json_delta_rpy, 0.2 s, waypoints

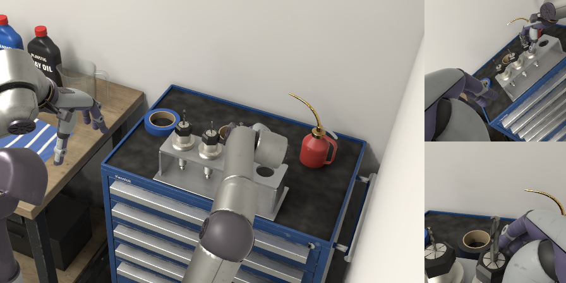R 663 -164 1110, 17 54 -82, 98 -17 9, 34, tips 17 28 136, 25 79 138, 6 77 138, -14 72 134. L 312 76 1317, 0 0 -100, -99 15 0, 106, tips 17 12 136, 28 -115 137, 5 -116 138, -18 -116 134. Camera -425 -456 2064, 73 25 -64, 36 -93 6

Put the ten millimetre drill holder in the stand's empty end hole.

{"right": {"position": {"x": -0.1, "y": -1.0, "z": 5.0}, "rotation": {"roll": 0.1, "pitch": 0.0, "yaw": 0.0}, "grip": 0.18, "thumb": {"thumb_x": 4.1, "thumb_y": 36.8, "thumb_z": -14.7}, "index": {"index_x": -1.9, "index_y": -25.8, "index_z": -7.9}, "middle": {"middle_x": 0.0, "middle_y": -13.2, "middle_z": -4.7}, "ring": {"ring_x": -0.1, "ring_y": -1.2, "ring_z": 0.0}}, "left": {"position": {"x": 0.0, "y": -0.1, "z": 0.0}}}
